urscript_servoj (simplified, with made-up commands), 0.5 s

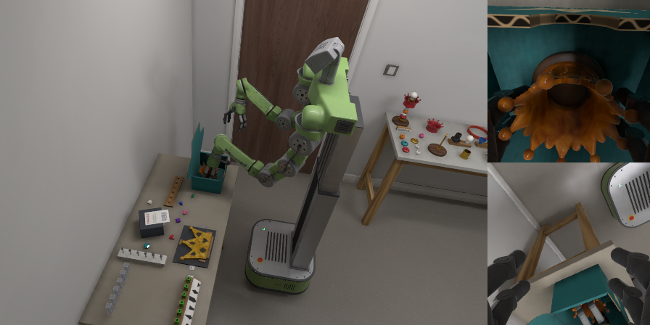R joints 22 -31 84 64 132 151 -48, 445 -282 1018, 11 20 -97, -87 50 0, 89, tips 18 -53 147, 18 52 147, -18 52 147, -18 -52 147. L joints -27 13 8 84 137 111 80, 535 0 869, 26 0 -97, 0 100 0, 87, tips 19 57 147, 18 -46 147, -18 -61 147, -18 57 147. Torso joints 791. Base. Camera 276 1361 2294, 4 -72 -69, -99 -14 9
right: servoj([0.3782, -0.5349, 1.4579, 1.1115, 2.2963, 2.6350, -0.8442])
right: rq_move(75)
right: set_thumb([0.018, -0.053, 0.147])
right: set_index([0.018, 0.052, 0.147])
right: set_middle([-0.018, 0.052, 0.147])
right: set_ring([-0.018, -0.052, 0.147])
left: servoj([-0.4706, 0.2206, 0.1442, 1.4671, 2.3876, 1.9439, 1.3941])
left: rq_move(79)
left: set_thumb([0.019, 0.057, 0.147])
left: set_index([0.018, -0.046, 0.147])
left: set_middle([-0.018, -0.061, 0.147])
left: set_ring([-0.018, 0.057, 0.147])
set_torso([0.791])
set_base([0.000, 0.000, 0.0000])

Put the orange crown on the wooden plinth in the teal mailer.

right: rq_move(74)
left: servoj([-0.4706, 0.2195, 0.1446, 1.4683, 2.3881, 1.9442, 1.3935])
left: rq_move(39)
left: set_thumb([0.019, 0.068, 0.147])
left: set_index([0.018, -0.061, 0.147])
left: set_middle([-0.018, -0.071, 0.147])
left: set_ring([-0.018, 0.069, 0.147])
set_base([0.000, 0.000, -0.0002])
